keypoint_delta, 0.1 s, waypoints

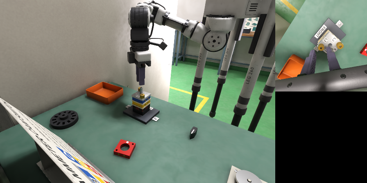R 8 249 561, 1 100 0, 26 0 -96, 26. Base. Camera 390, -1 47 88, 100 1 0

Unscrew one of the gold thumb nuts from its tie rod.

R500502499535500498466501506 B499500500
